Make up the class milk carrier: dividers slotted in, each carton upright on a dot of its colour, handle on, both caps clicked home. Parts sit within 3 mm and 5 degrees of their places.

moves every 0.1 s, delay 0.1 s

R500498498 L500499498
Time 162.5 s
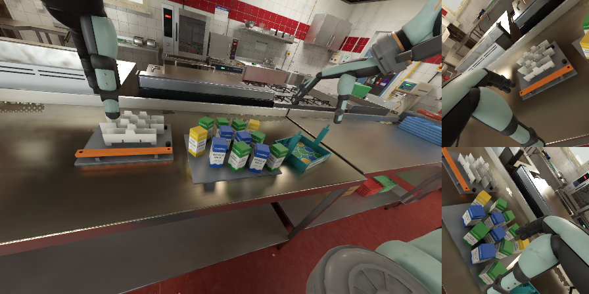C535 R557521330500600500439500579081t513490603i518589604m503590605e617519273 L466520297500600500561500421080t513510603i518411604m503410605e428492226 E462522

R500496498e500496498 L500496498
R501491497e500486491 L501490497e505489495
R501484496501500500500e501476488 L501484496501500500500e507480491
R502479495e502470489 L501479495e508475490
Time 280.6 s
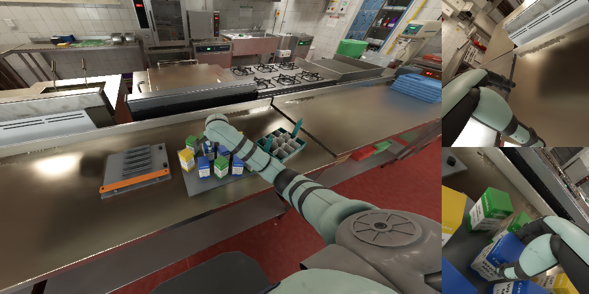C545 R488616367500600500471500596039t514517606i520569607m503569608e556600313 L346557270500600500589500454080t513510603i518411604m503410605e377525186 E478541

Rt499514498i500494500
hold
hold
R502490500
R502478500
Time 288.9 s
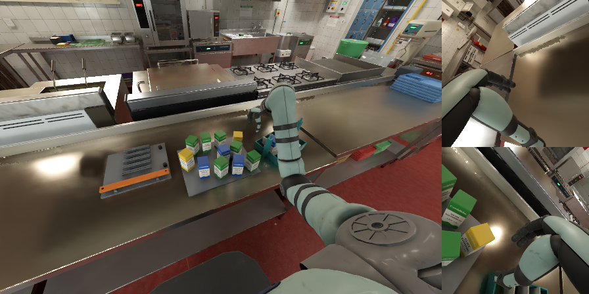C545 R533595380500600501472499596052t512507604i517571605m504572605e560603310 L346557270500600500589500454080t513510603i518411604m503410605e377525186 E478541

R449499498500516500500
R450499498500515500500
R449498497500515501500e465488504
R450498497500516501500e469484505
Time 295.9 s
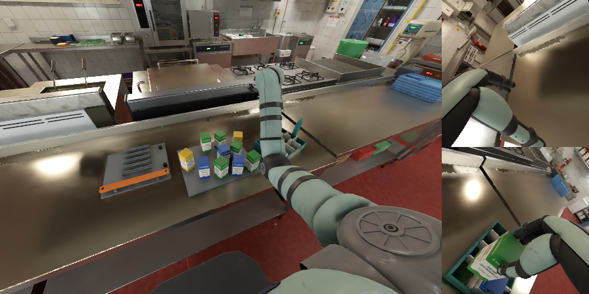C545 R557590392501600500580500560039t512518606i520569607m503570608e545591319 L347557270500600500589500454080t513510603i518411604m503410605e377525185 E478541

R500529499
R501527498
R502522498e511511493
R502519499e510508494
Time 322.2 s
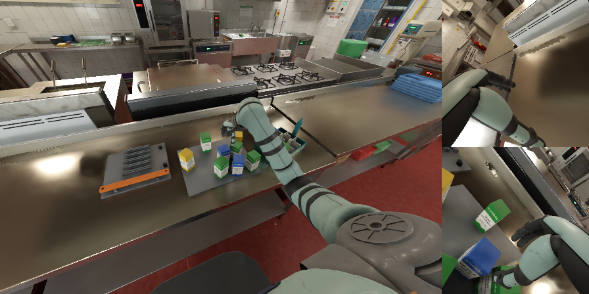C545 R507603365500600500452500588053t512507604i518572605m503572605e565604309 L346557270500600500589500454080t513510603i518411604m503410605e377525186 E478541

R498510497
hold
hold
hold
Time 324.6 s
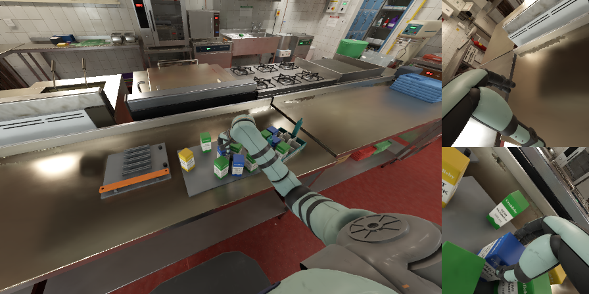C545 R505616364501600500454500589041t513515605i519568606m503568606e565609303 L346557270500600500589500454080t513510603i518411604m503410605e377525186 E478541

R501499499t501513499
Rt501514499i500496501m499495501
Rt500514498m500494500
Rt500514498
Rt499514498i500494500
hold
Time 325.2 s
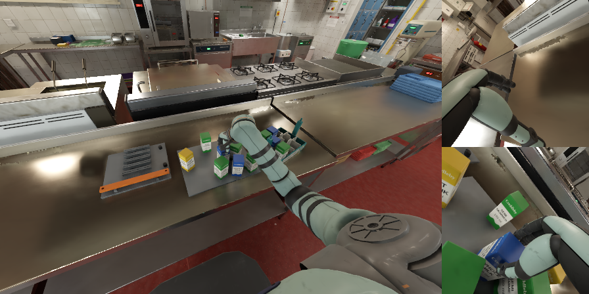C545 R505615364500600500453500589039t513518606i519569607m502569608e565609303 L346557270500600500589500454080t513510603i518411604m503410605e377525186 E478541

hold
R501491500
R501479500
R501464500
R501452499
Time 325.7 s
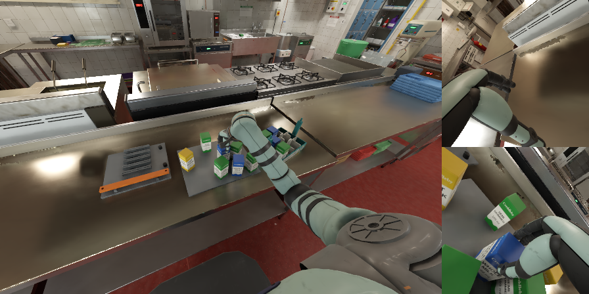C545 R505612364501600500453500589039t512518606i519569607m502569609e565608305 L346557270500600500589500454080t513510603i518411604m503410605e377525186 E478541

R501446498
R503445499
R509447502e506464526
R518452504500499500500e521460523
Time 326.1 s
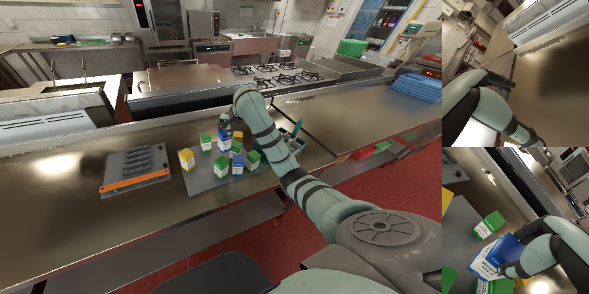C545 R505590363501600500453500589039t512518606i519569607m502569609e561597315 L347557270500600500589500454080t513510603i518411604m503410605e377525186 E478541

R533466507e528472511
R545480510500498501500e528489499
R551491511500497501500e525500493
R552497511500497500500e522504490
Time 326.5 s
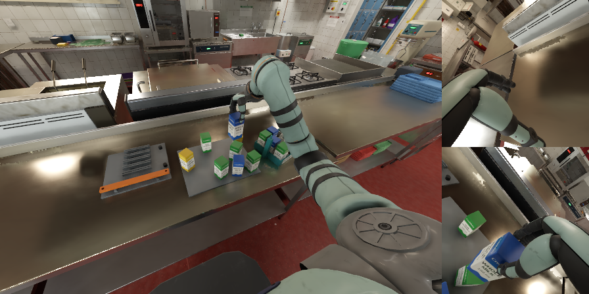C545 R518575367500600500452500588039t512518606i519569607m502569609e572585321 L347557270500600500589500454080t513510603i518411604m503410605e377525185 E478541

R552499512500497499500e519504490
R551499512500498499500e516502492
R551499512500498499500e514501493
R551499512500498499500e512499495
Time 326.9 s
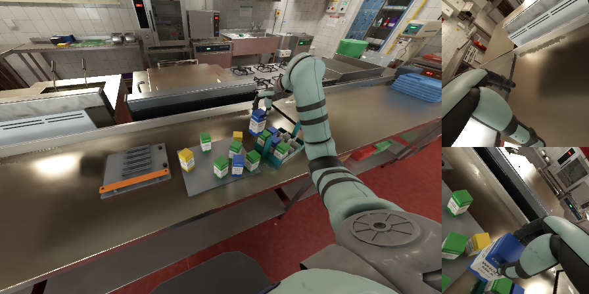C545 R541575373500600500448500585039t512518606i519569607m502569609e581587316 L346557270500600500589500454080t513510603i518411604m503410605e377525185 E478541

R552499511500498500500e517494494
R552499511500497500500e520490494
R552498512500497499500e514489497
R551499512500498499500e508490501
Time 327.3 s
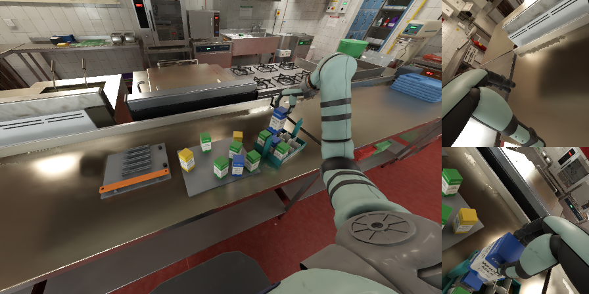C545 R564575379499600500444500583039t512518606i519569607m502569609e589584313 L346557270500600500589500454080t513510603i518411604m503410605e377525185 E478541

R550500511500498499500e505489503
R548503511501498499500e503489504
R541514509501498499500e500495502
R531528506e497505499
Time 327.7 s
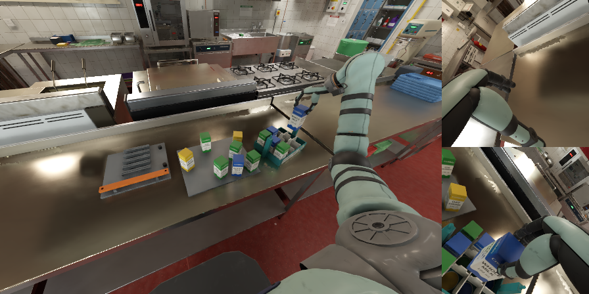C545 R586575385499600500441500581039t512518606i519569607m502569609e592579314 L346557270500600500589500454080t513510603i518411604m503410605e376525185 E478541

R518536503e495515496
R507539501500500499500e494520493
R501533500e494518494
R499523499500500499500
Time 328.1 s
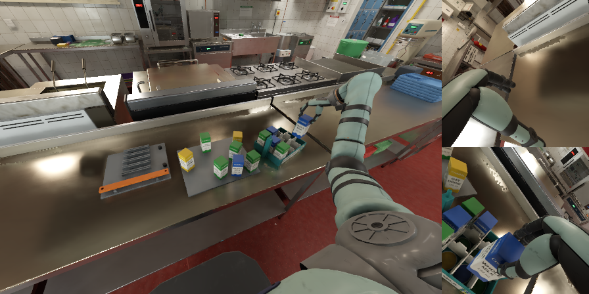C545 R595591387499600500440500580039t512518606i519569607m502569609e590584312 L346557270500600500589500454080t513510603i518411604m503410605e376525186 E478541

R499511498
hold
hold
hold
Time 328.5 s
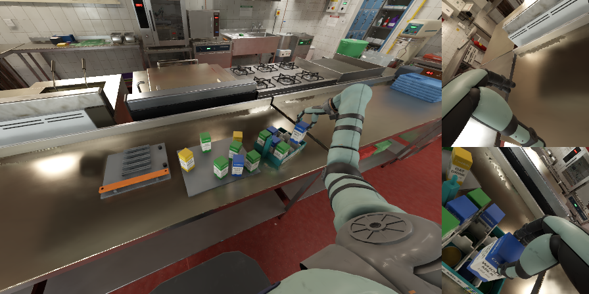C545 R595598387500600500440500580039t512518606i519569607m502569609e589588311 L346557270500600500589500454080t513510603i518411604m503410605e376525185 E478541

R500498499
R500501499
R500506498501501500500
R500510498502502501500
R499514499501501501500
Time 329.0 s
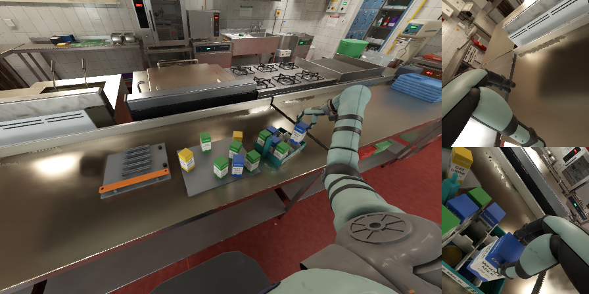C545 R596600387500600500441500580039t512518606i519569607m502569609e589589310 L346557270500600500589500454080t513510603i518411604m503410605e376525185 E478541

R499516499
R500518498
R501518498
R501518498
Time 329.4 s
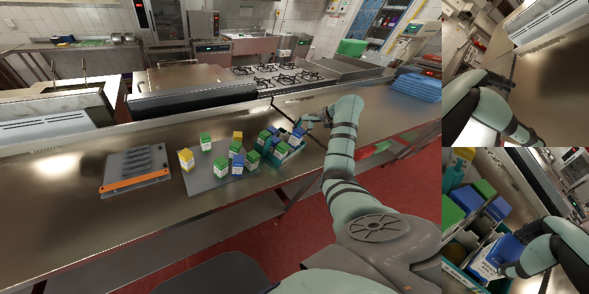C545 R595608387499600501441499581039t512518606i519569607m502569609e588593308 L346557270500600500589500454080t513510603i518411604m503410605e376525186 E478541

R500516498
R500511498
R500505498
hold
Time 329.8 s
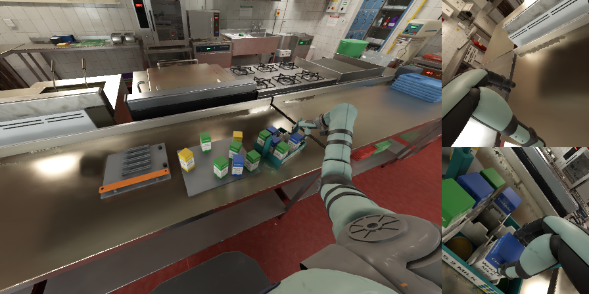C545 R596615387499600501441499581039t512518606i519569607m502569609e587596306 L346557270500600500589500454080t513510603i518411604m503410605e376525185 E478541

R500499499
hold
hold
Rt497488499i500504500m500504500
Rt497487499i500506500m500506500
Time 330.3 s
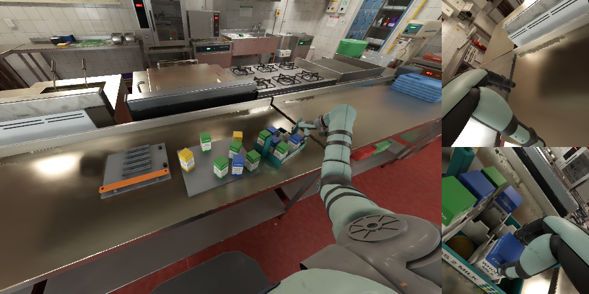C545 R596616387499600501441499581039t512518606i519569607m502569609e587597306 L346557270500600500589500454080t513510603i518411604m503410605e376525186 E478541

Rt497487499i500507500m500508500
R500499499t498487498i500503499m500503499
Rt499494499i499504499m501501499
Rt500499500i499504499m501500499
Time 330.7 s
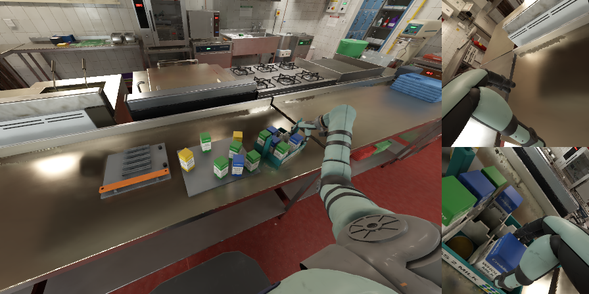C545 R595616387499600501441499581061t509502604i519575607m502576608e587597306 L346557270500600500589500454080t513510603i518411604m503410605e376525186 E478541

Rt500503500i499502499m501500499
Ri499501499m500500499
Rt500503500m500500499
Ri500499500m500500499
Rt500501500i500498500m500499499
